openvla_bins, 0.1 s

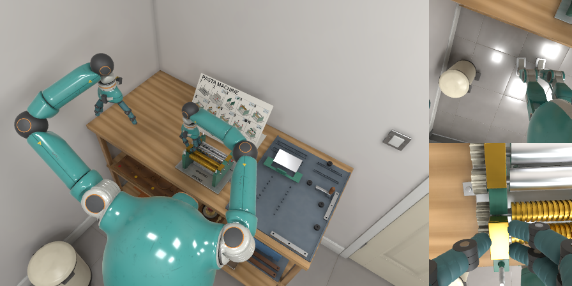R -114 14 1409, -7 63 77, 83 46 -31, 14, tips 0 -17 145, 12 14 147, -12 14 147. L -375 -103 1137, -6 63 77, 95 27 -14, 126, tips 0 75 145, 12 -74 147, -12 -74 147. Base. Camera 1249, 6 -63 -78

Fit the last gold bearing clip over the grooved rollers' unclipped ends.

128 128 129 128 128 128 0 128 128 128 128 128 128 128 128 128 128 128 128 128 128 128 255 128 128 128 128 128 128 128 128 128 128 128 128
